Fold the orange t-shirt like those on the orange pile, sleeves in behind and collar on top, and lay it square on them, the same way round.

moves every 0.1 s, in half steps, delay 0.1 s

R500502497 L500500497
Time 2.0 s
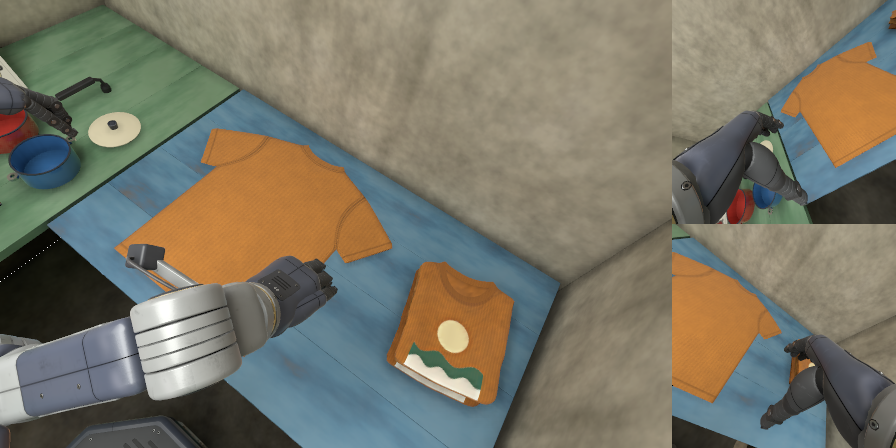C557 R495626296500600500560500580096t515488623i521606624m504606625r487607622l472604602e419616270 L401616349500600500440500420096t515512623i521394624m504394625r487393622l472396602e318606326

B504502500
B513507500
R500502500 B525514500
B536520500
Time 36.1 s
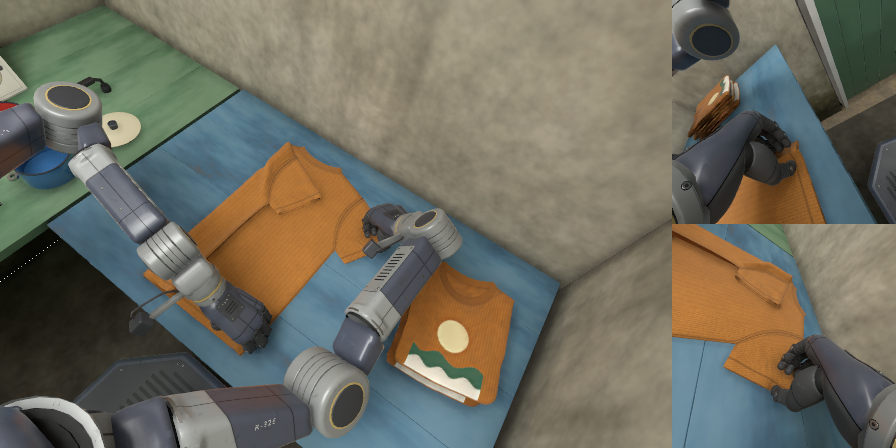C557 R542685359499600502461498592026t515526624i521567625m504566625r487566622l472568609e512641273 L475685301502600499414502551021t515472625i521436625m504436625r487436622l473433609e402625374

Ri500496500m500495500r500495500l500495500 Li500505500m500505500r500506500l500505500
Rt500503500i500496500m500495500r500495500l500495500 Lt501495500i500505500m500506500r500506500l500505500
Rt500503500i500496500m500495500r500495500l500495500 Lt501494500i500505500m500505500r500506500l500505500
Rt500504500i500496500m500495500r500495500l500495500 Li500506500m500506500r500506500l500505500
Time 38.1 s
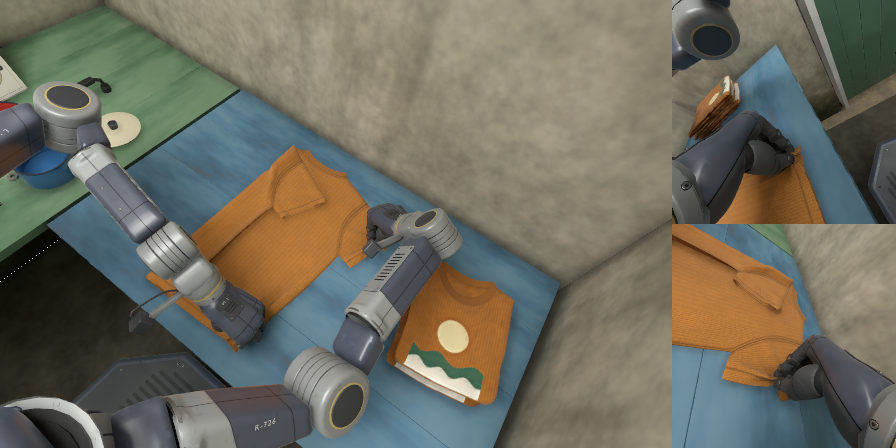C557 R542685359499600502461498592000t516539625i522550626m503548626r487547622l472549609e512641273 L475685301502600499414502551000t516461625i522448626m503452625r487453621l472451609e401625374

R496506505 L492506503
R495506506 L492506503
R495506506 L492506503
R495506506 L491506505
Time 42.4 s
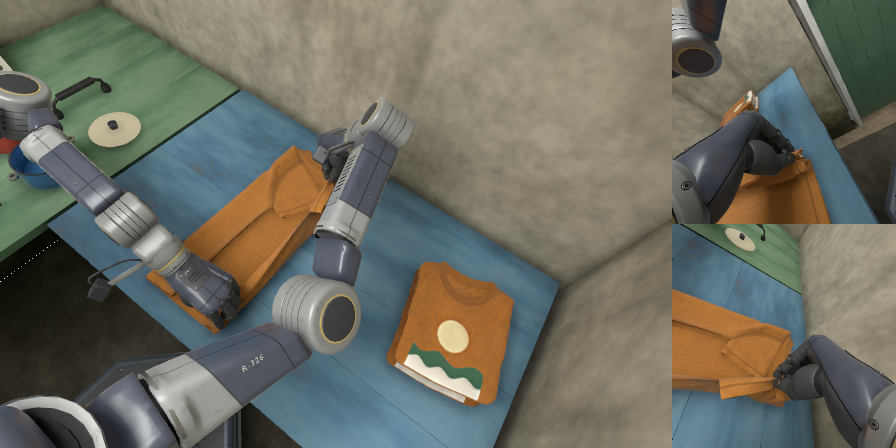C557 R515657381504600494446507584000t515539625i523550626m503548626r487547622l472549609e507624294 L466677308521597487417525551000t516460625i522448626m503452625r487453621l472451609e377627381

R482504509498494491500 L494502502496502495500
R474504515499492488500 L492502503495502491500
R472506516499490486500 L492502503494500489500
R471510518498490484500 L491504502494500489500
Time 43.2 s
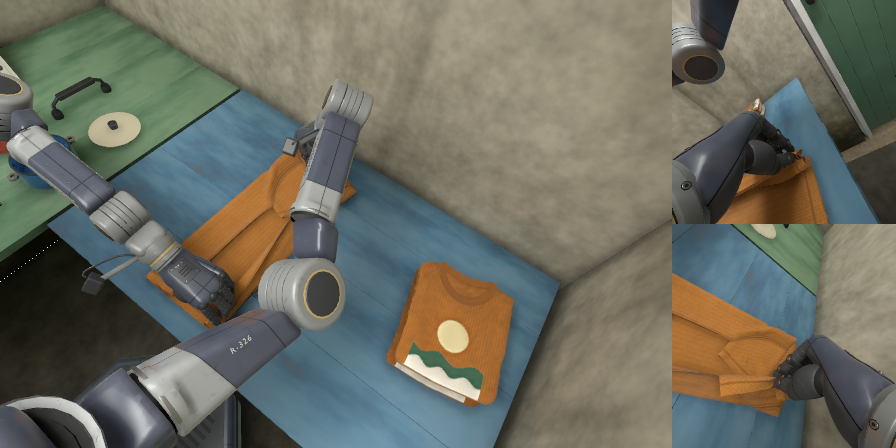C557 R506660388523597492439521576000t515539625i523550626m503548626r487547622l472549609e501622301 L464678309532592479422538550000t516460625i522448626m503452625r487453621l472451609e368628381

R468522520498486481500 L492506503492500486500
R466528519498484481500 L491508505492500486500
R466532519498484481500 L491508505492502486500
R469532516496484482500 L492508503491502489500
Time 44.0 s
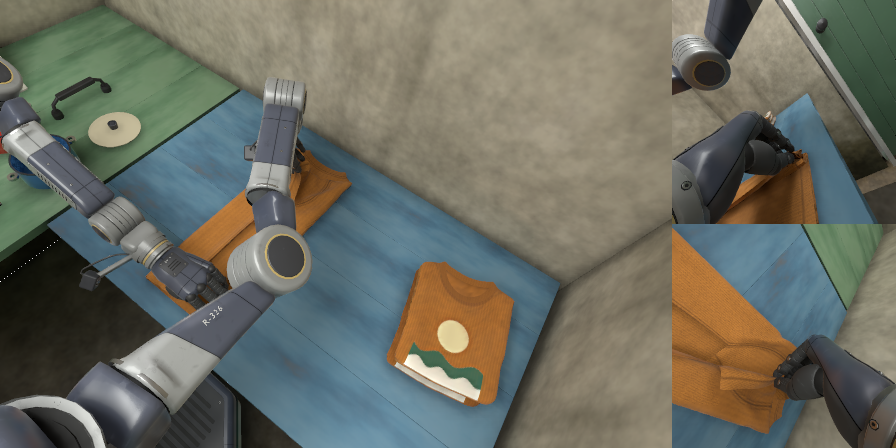C557 R494671396551586495432543560000t515540625i523550626m503548626r487547622l472549609e490621310 L461680311549581468432558545000t516460625i523447626m503452625r487453621l472451609e366620384

R486528505499488486500 L496508501494500492500
R490524503499490488500 L496508501494500492500
R491520502498492491500 L494508499497502492500
R496512501501496494500 L496506498
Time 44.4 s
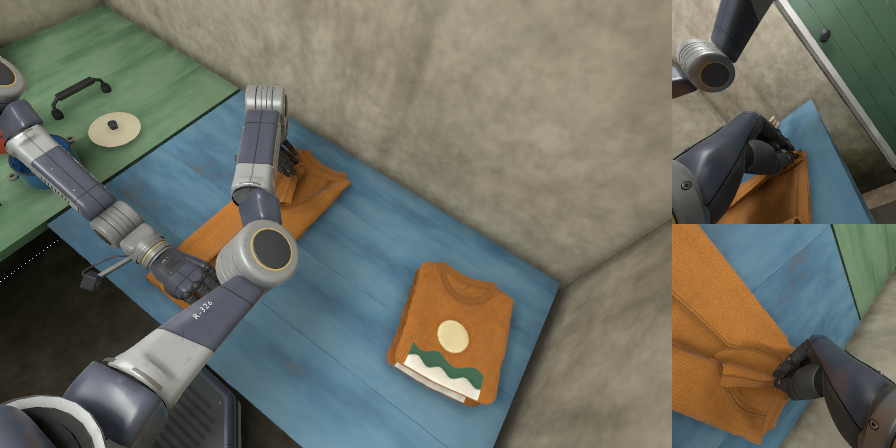C557 R492676398559581499432550553000t515540625i523550626m503548626r487547622l472549609e486623311 L461681312554576464436565542000t516460625i523447626m503452625r487453621l472451609e366620384

L498504497499500498500
R500500497500500500500
hold
hold
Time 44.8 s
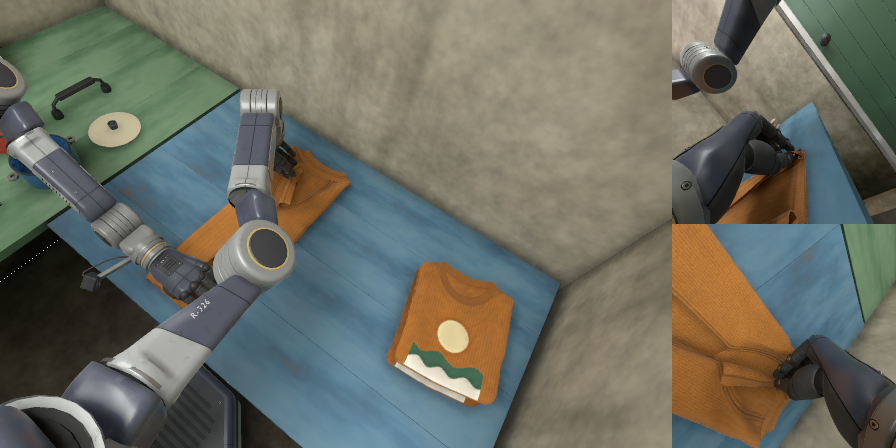C557 R491678398562579500432553551000t515540625i523550626m503548626r487547622l472549609e485623312 L460682312556574463438567541000t516460625i523447626m503452625r487453621l472451609e366621383

hold
hold
L500502497
hold
L500502497
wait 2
L499500498
Rt503530486i497485493m501494496r500504500l499503501 Lt503471485i497518492m502504497r500496501l499496501
Rt501508495i498502499m500509500r499513501l498513501 L499498498t500493495i498500498m500490500r500489501l498487501
Rt500485500i500517500m500521500r499522501l499521501 L499498498t499516500i499485500m500481501r499479501l499479501
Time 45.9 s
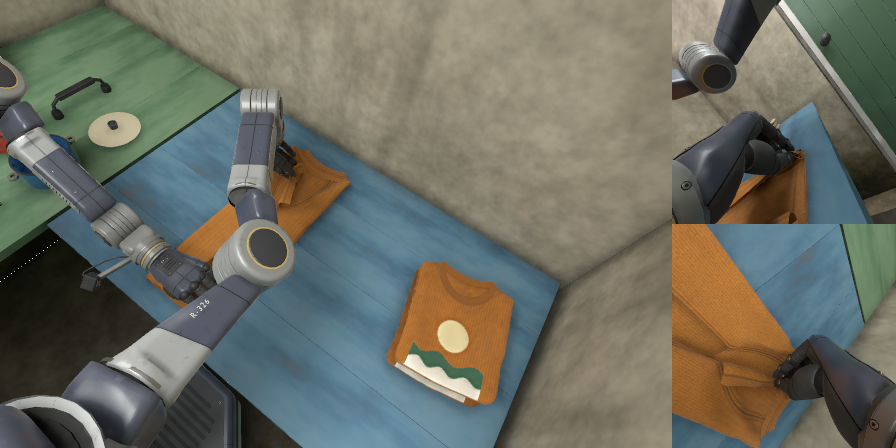C557 R491678398561579500432553551000t515540625i521551626m503549626r487547622l472550610e485623312 L460682312556574463438567541000t516459625i522447627m503452625r487452621l472451610e366621383

Rt501478500i502520499m501522499r500522500l501519500 L499498498t499522501i501482500m500478501r500477501l500479500
R500500497t501475501i501520499m501517499r501514499 Lt500524501i501482499m501483500r501485499l501487499
R500498497t500488500i500510499m501508499r501507499l502507499 L498498501t500512500i500490499r501492499l502493499
Rt500497500i500503500m500502500l501505499 Li500497499l501496499
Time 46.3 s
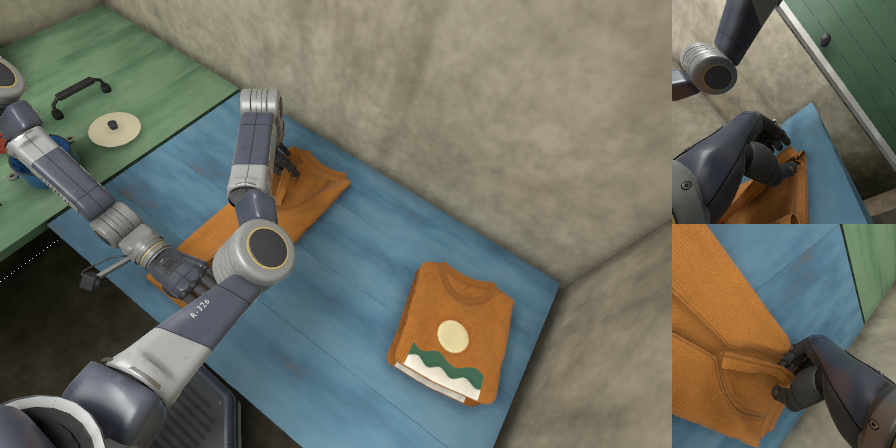C557 R491678398561579500432553551034t515523624i521571625m504572625r487571622l472571610e485623312 L460681312556574462439567541031t515475625i521430626m504430625r487429622l471428610e366620384

Rt500502500 Lt500504500m500499500
Rr500501500 L499500498t500504500
R500500497i500499500
L497498500
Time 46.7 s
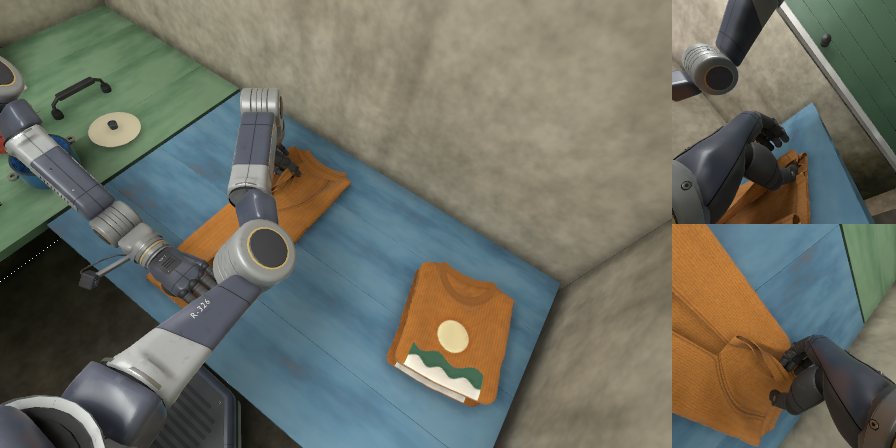C557 R491678398561579500432553551039t515520624i521574625m504574625r487573622l472576609e485623312 L460680312556574463438567541038t515479624i521426625m504427625r488426622l472424609e366619384

hold
L499500498
L499500498t500502501
hold
Lt500501501
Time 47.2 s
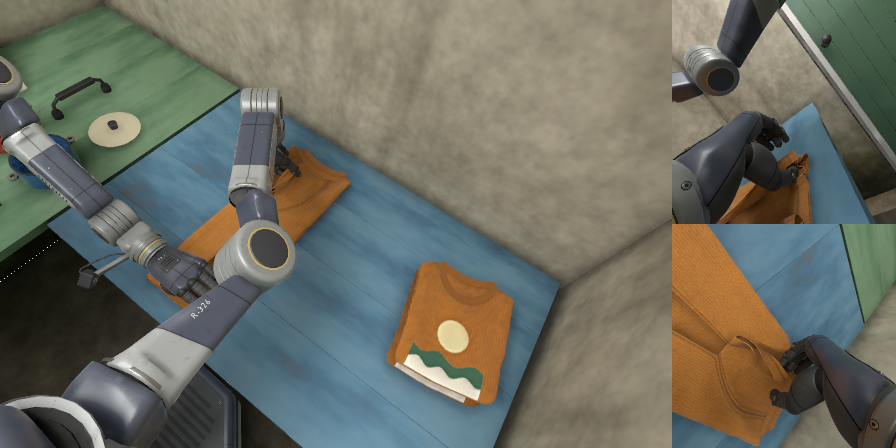C557 R491678398561579500432553551038t515520624i521573625m504574625r487574622l472576609e485623312 L459680312556574463438567541040t515482624i521426625m504427625r488426622l472424609e365619384

hold
L500502497501500502500t501500500
R500500497501502504500 L502500499505498506500t501500500
R500498497503502510500 L500498500509498511500t500499500
R499498496505504516500 L500498500509498515500
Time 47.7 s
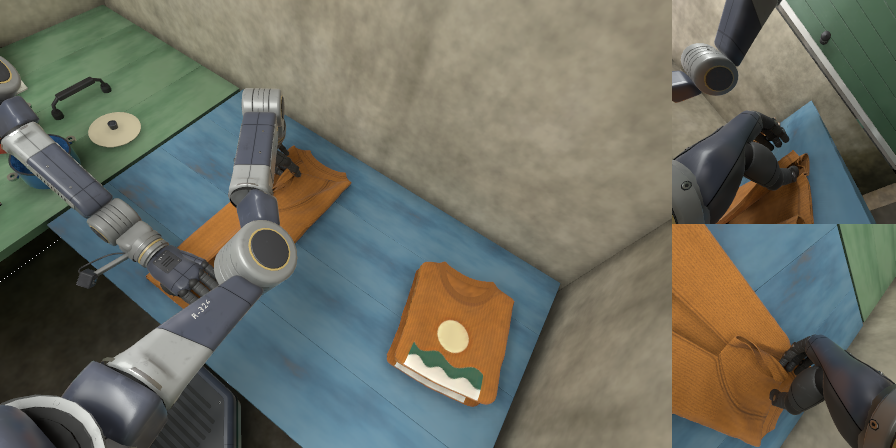C557 R491678398560580500431551552038t515520624i521573625m504574625r487574622l472576609e485623311 L459680312553577465436564542039t516481625i521426625m504427625r488426622l472424609e365619384

R499500496506504518500 L500498500511498517500
R501500494508504519500 L501498502513498520500
R499500493506506521500 L501498502514498522500
R498500494507506522500 L502498499516498523500
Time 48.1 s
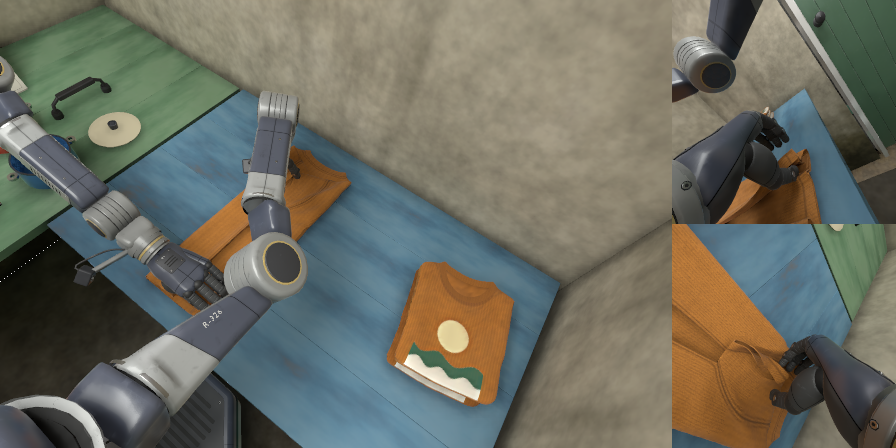C557 R491678398548588502427538556038t515520624i521573625m504574625r487574622l472576609e489626309 L459679313542587473427550547039t515480625i521426625m504427625r488426622l472424609e364618384

R499500496508506524500 L502498496516498523500e496546488
R501500494508506524500 L503500498517498525500
R498502494508506524500 L504502499515496526500
R499502496507504525500 L504502499515496526500
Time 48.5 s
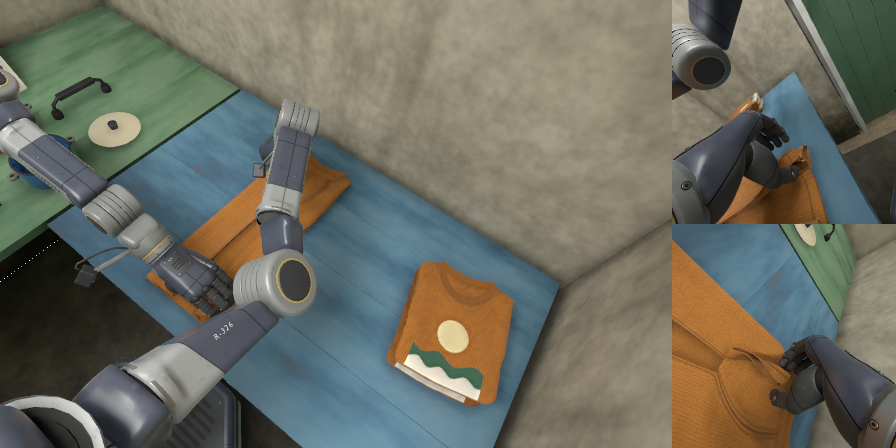C557 R490678397532595506424522562038t515520624i521573625m504574625r487574622l472576609e493629305 L459679314526595484419530550039t515480625i521426625m504427625r488426622l472424609e364625382

R498504494507502525500 L503504498515496526500
R499502493507502522500 L504504499516496523500
R498504494506504521500 L506506498514498522500
R499504496506504521500 L505506496513498520500
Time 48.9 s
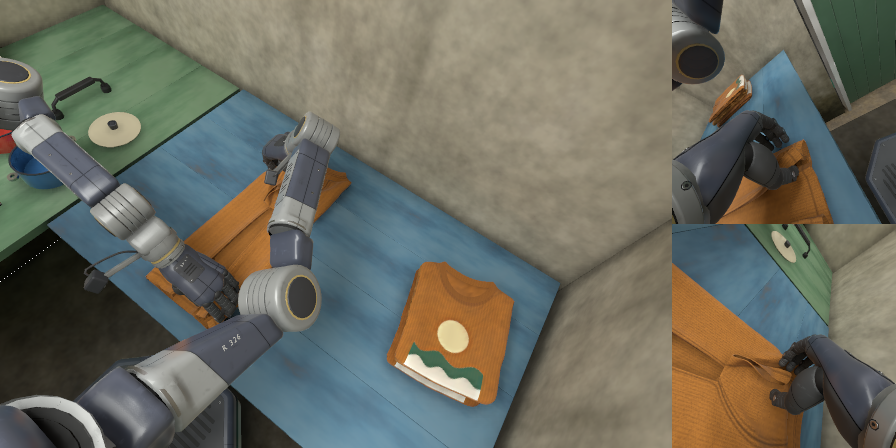C557 R489678396514598510423504564038t515520624i521573625m504574625r487574622l472576609e494633302 L460680314507600495414509550039t515480625i521426625m504427625r488426622l472424609e376622383

R499504496505502519500 L502506496513498520500
R499504496505502516500 L502506496511498517500
R498504497504502512500 L502506499508498514500
R494502499503500508500 L497504502
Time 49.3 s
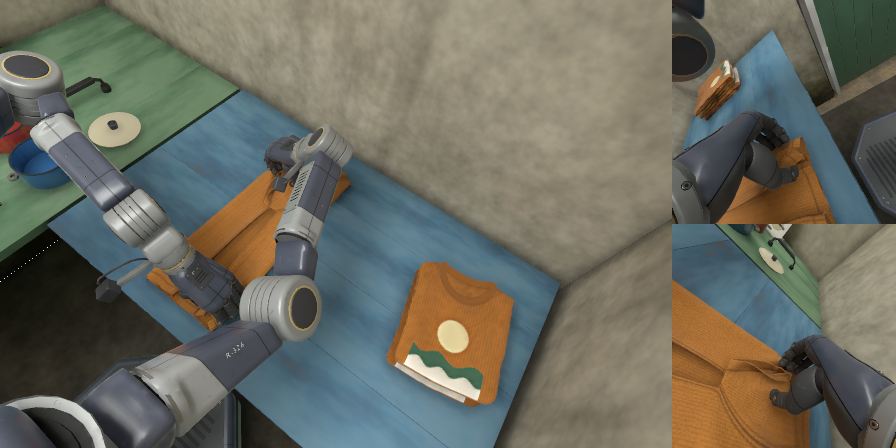C557 R489679396501599514425491566038t515520624i521573625m504574625r487574622l472576609e495636300 L460681314493600504413492548039t515480625i521426625m504427625r488426622l472424609e387617382

R491502505500500503500 L489502506
R488502507 L482500509500500500500
R485500509 L481500512
R485500509 L480502513
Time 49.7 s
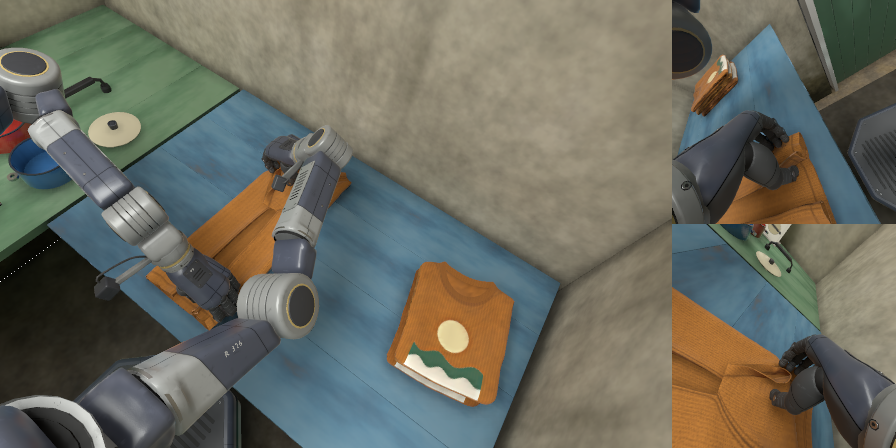C557 R487679397499599514425490566038t515520624i521573625m504574625r487574622l472576609e494636300 L457681316491599505413490548039t515480625i521426625m504427625r488426622l472424609e387616382

R485500509 L478502514
R483500511 L475502514e471490508
R481500512 L475502517e469490506
R481500512 L475502517e465492507
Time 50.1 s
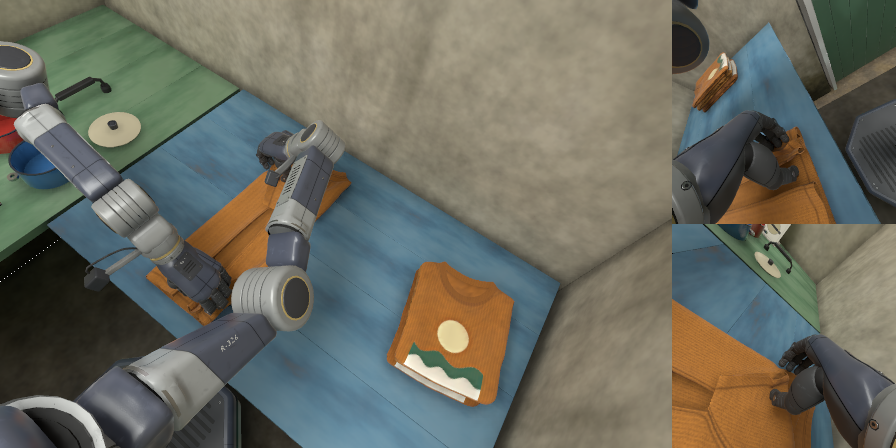C557 R483679400499599514425490566038t515520624i521573625m504574625r487574622l472576609e492635303 L453681319491599505413490548039t515480625i521426625m504426625r488426622l472424609e381615384

R481500512 L475502517e468490505
R481500512 L475502517e465492504
R484500512 L475500517
R483500511 L477500516
